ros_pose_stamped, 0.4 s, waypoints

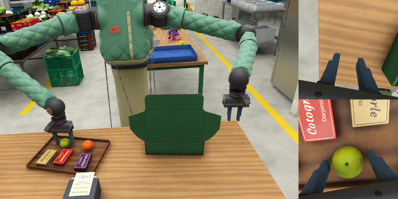R 664 -308 30, 5 0 -100, -10 -99 0, 71. L 701 550 146, 0 0 -100, -10 -99 0, 32. Base. Camera 1619 162 778, -88 -1 -48, 2 100 -6
right_pose: {position: {x: 0.6635, y: -0.3077, z: 0.0305}, orientation: {x: 0.998, y: -0.052, z: 0.026, w: 0.000}}
right_gripper: {position: 0.0710}
left_pose: {position: {x: 0.7015, y: 0.5505, z: 0.1463}, orientation: {x: -0.999, y: 0.051, z: -0.001, w: 0.001}}
left_gripper: {position: 0.0317}
base: {forward: 0.0000, left: 0.0000, turn_left: 0.000}

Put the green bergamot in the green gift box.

right_pose: {position: {x: 0.6640, y: -0.3073, z: 0.0267}, orientation: {x: 0.998, y: -0.052, z: 0.025, w: 0.000}}
right_gripper: {position: 0.0680}
left_pose: {position: {x: 0.7022, y: 0.5505, z: 0.1455}, orientation: {x: -0.999, y: 0.051, z: -0.001, w: 0.001}}
